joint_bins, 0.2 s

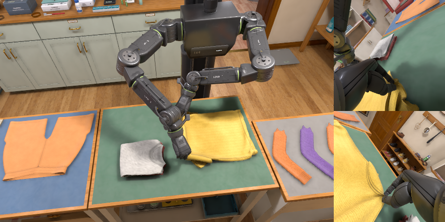R joints 95 43 -115 85 74 -33 33, 634 -200 849, 4 1 -100, 93 37 4, 0, tips 12 26 105, 15 38 104, 5 38 53, -8 36 47, -18 35 43. L joints 84 -2 -102 100 44 -65 76, 409 -194 851, 3 -3 -100, -76 64 -4, 0, tips 12 -29 105, 14 -41 105, 5 -38 53, -9 -36 47, -18 -35 43. Torso joints 658. Base. Camera 1080 -286 1695, -64 3 -77, 9 99 -4

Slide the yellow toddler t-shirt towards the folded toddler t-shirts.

127 129 128 128 129 129 126 0 128 128 128 128 128 128 128 128 128 128 128 128 128 128 128 127 127 127 127 127 128 128 1 128 128 128 128 128 128 128 128 128 128 128 128 128 128 128 128 128 128 128
